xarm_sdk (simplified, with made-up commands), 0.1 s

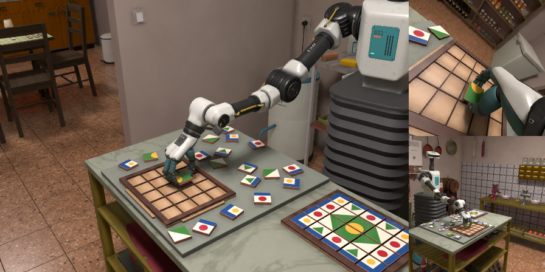R 687 -355 55, 0 0 -100, 98 -21 0, 46, tips 15 16 124, 24 76 125, 6 77 125, -10 42 56, -22 41 51. Base. Camera 1450 463 751, -65 -61 -45, -67 74 -3
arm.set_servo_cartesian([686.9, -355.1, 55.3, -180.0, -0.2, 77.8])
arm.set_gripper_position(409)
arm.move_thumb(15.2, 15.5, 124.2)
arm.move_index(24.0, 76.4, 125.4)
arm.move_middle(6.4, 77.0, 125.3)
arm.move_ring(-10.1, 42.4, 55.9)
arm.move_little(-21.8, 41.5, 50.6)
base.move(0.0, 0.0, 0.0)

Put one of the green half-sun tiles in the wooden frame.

arm.set_servo_cartesian([684.8, -355.6, 56.0, -180.0, -0.2, 77.8])
arm.set_gripper_position(280)
arm.move_thumb(15.9, 27.6, 122.4)
arm.move_index(23.4, 69.7, 124.6)
arm.move_middle(6.2, 71.2, 124.2)
arm.move_ring(-10.6, 41.9, 56.5)
arm.move_little(-21.4, 41.5, 50.6)
base.move(0.1, 0.0, 0.0)
